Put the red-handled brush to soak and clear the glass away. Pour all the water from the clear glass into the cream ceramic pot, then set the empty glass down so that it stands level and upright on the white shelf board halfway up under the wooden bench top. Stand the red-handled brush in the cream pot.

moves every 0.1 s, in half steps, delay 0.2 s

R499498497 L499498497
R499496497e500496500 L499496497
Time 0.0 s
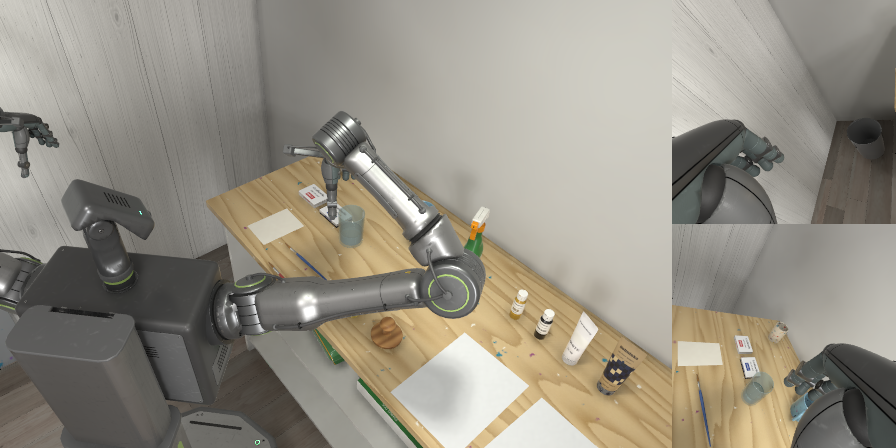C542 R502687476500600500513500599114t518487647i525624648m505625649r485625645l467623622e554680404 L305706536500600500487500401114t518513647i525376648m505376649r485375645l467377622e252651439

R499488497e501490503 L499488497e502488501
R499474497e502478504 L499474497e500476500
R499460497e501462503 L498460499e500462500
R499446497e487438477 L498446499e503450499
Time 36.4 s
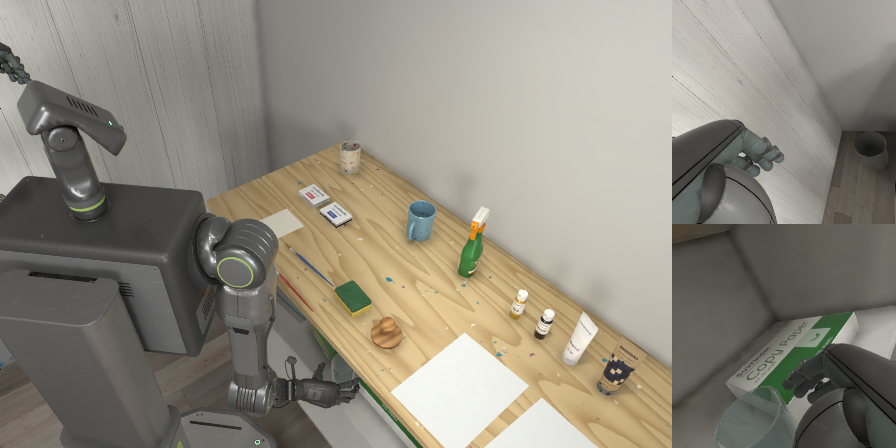C542 R504880478543550575587500450110t518492648i525619649m505619649r485620645l467618625e451786409 L304659536500600500487500401114t518513647i525376648m505376649r485375645l467377622e252604439

R477482456
R483486467
hold
hold
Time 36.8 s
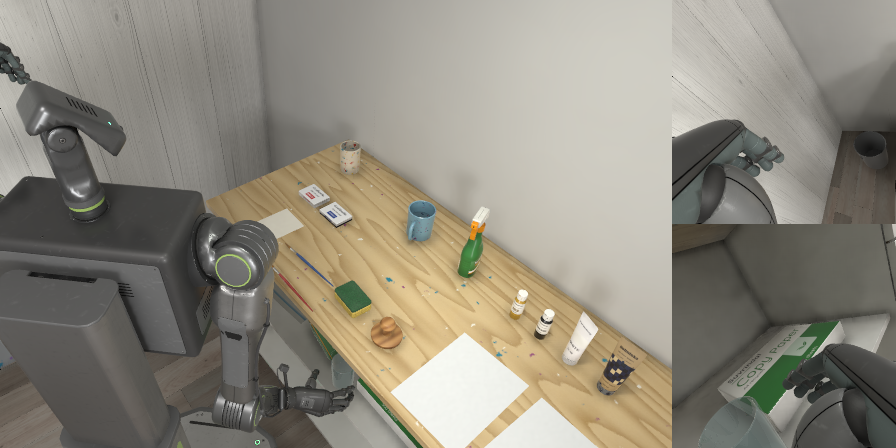C542 R500877470543550575587500450110t518492648i525620649m505619649r485620645l467619624e446784399 L304659536500600500487500401114t518513647i525376648m505376649r485375645l467377622e252603439

R501500496
hold
hold
hold
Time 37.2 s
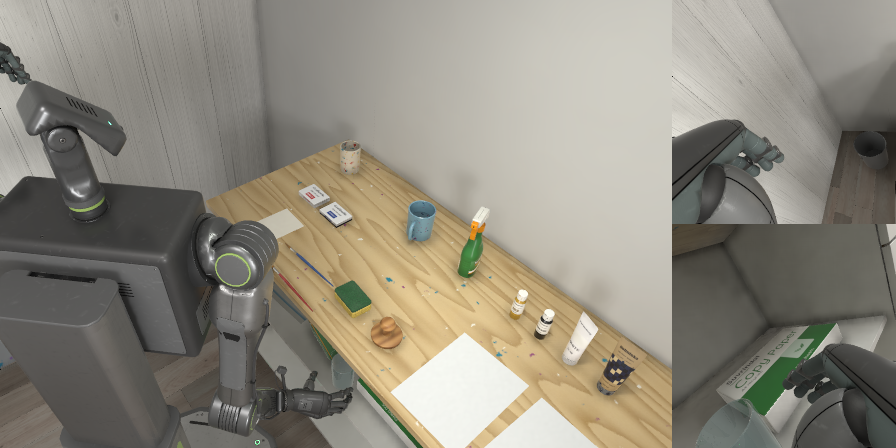C542 R499877469543550575587500450110t518492648i525620649m505619649r485620645l467619624e445784398 L304659536500600500487500401114t518513647i525376648m505376649r485375645l467377622e252603439

hold
hold
R501502498
hold
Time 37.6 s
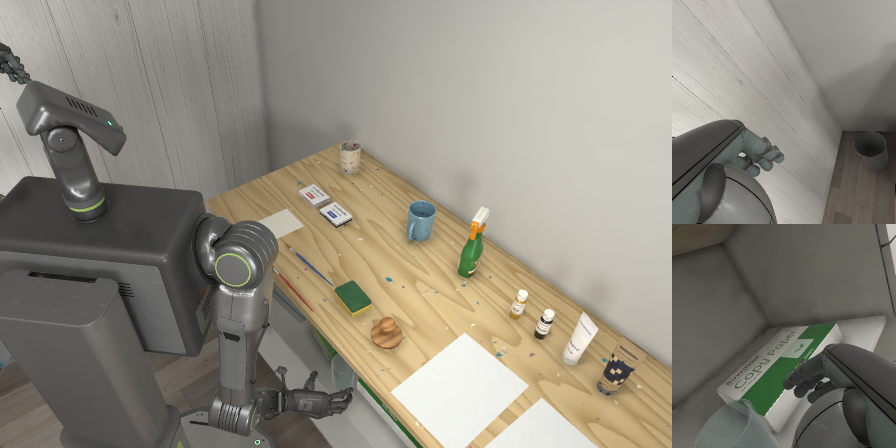C542 R500877469543550575587500450110t518492648i525620649m505619649r485620645l467619624e445784398 L304659536500600500487500401114t518513647i525376648m505376649r485375645l467377622e252603439

hold
hold
hold
R501492498e498494499 L502492497e497496501
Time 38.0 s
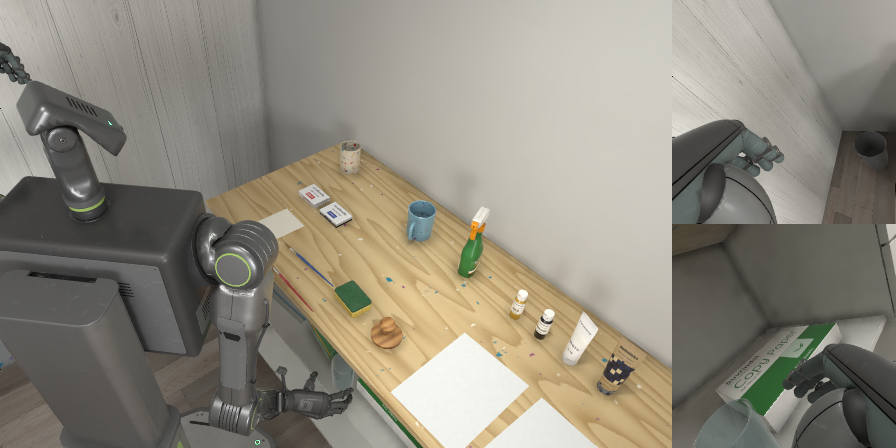C542 R500877469543550575587500450110t518492648i525620649m505619649r485620645l467619624e446784399 L304659536500600500487500401114t518513647i525376648m505376649r485375645l467377622e252603439

R501480498e498482499 L502480497e497484501
R499466497e499466502 L502464497e499466502
R498450499e497452498 L502448497e501452498
R500436500e495444489 L502434497e507440497
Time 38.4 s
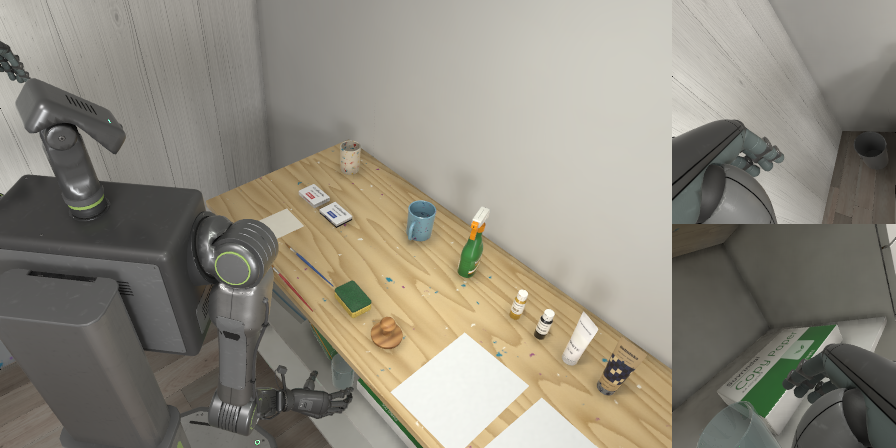C542 R500875469543550575587500450110t518492648i525620649m505619649r485620645l467619624e445781398 L304656536500600500487500401114t518513647i525376648m505376649r485375645l467377622e252601439

R501434498e495442489 L504432498e507440497
R501440498e496444495 L502436497e504442498
R501444498e500446500 L502442497e500446500
R502444501e500446500 L502442497e500446500
